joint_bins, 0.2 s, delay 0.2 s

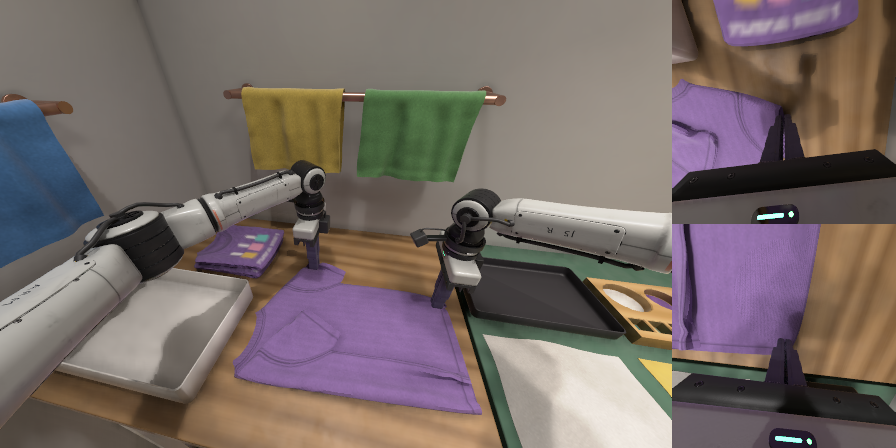R joints 96 30 -107 83 -84 76 -38, 530 -164 795, 2 -1 -100, 100 -1 2, 2. L joints 81 20 -78 60 78 -92 -52, 595 155 803, 1 0 -100, 100 -1 1, 4. Torso joints 270. Base. Head 10 35. Camera 157 16 1256, 81 14 -57, 18 -98 0

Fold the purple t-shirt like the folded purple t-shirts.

132 132 127 139 124 127 136 6 130 136 131 147 130 123 137 0 128 128 128 128 128 128
